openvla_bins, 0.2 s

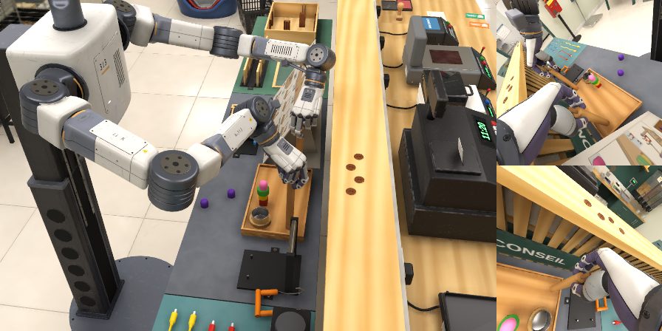R 113 41 1341, 2 77 64, 89 28 -37, 14, tips 15 33 124, 24 62 125, 6 62 125, -10 41 57, -21 41 52. L 157 -104 1516, 3 77 64, 43 -58 69, 14, tips 16 -33 124, 24 -62 125, 6 -62 125, -10 -42 57, -22 -42 51. Camera 1887, -2 -77 -64

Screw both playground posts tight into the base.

128 128 128 127 170 162 0 126 117 132 130 135 130 128 135 131 129 127 128 128 127 128 128 128 128 129 169 163 2 129 136 130 130 122 129 128 124 130 129 129 129 128 129 128
